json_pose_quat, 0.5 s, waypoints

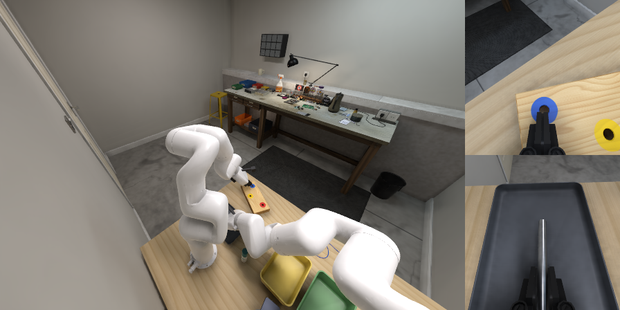R 248 336 37, 14 66 -73, 98 -21 0, 11. L 511 367 58, 41 -46 -79, -75 -66 0, 0. Camera -91 51 821, 63 46 -62, 59 -81 0
{"right": {"position": [0.248, 0.336, 0.037], "rotation": [0.230, -0.724, -0.585, -0.283], "gripper": 0.011}, "left": {"position": [0.511, 0.367, 0.058], "rotation": [0.133, 0.862, -0.388, 0.298], "gripper": 0.000}}

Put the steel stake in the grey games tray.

{"right": {"position": [0.247, 0.335, 0.033], "rotation": [0.230, -0.724, -0.585, -0.285], "gripper": 0.031}, "left": {"position": [0.511, 0.367, 0.056]}}
